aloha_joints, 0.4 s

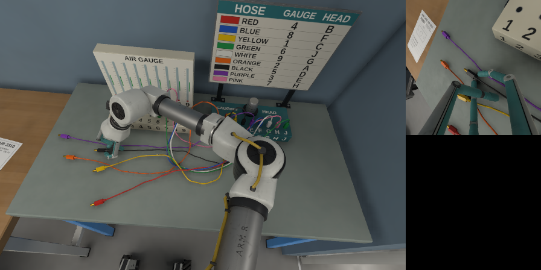R joints 96 22 -97 83 -71 57 -39, 566 152 18, -3 51 -86, 4 -86 -51, 46, tips 0 53 154, 15 11 200, -14 10 200. Torso joints 261. Base. Camera 236 -191 692, 54 -1 -84, 7 -100 6
[1.668, 0.388, -1.700, 1.443, -1.236, 0.996, -0.687, 0.26, 0.000, 0.053, 0.154, 0.015, 0.011, 0.200, -0.014, 0.010, 0.200, 0.261, 0.000, 0.000, 0.000]

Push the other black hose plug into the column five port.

[1.656, 0.383, -1.697, 1.425, -1.230, 1.002, -0.721, 0.24, 0.000, 0.054, 0.154, 0.013, 0.007, 0.199, -0.014, 0.008, 0.199, 0.261, 0.000, 0.000, 0.000]
